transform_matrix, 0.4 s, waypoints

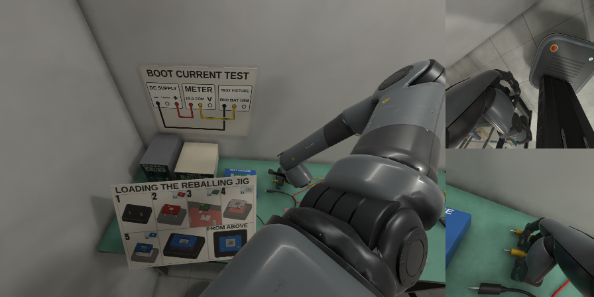R 259 -553 780, 11 10 -99, 40 -92 -5, 10, tips 17 28 107, 26 65 109, 6 44 75, -13 40 67. L 102 225 724, -65 -65 -39, 0 -52 85, 29, tips 17 -15 108, 27 -77 109, 6 -44 75, -13 -40 67. Base. Head -43 45. Camera 110 -55 1445, 52 -49 -70, -68 -73 0
right matrix: 0.910 0.399 0.112 0.259 0.389 -0.915 0.103 -0.553 0.144 -0.051 -0.988 0.780; gripper: 0.010; thumb: 0.017 0.028 0.107; index: 0.026 0.065 0.109; middle: 0.006 0.044 0.075; ring: -0.013 0.040 0.067
left matrix: 0.756 0.003 -0.655 0.102 -0.557 -0.523 -0.645 0.225 -0.344 0.853 -0.393 0.724; gripper: 0.029; thumb: 0.017 -0.015 0.108; index: 0.027 -0.077 0.109; middle: 0.006 -0.044 0.075; ring: -0.013 -0.040 0.067
base: 0.000 0.000 0.000
head: -0.749 0.777

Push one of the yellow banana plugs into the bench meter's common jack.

right matrix: 0.912 0.393 0.116 0.259 0.383 -0.918 0.102 -0.553 0.146 -0.049 -0.988 0.775; gripper: 0.006; thumb: 0.017 0.033 0.107; index: 0.025 0.061 0.109
left matrix: 0.764 0.000 -0.645 0.102 -0.547 -0.530 -0.648 0.226 -0.342 0.848 -0.405 0.724; thumb: 0.018 -0.016 0.108
head: -0.747 0.777
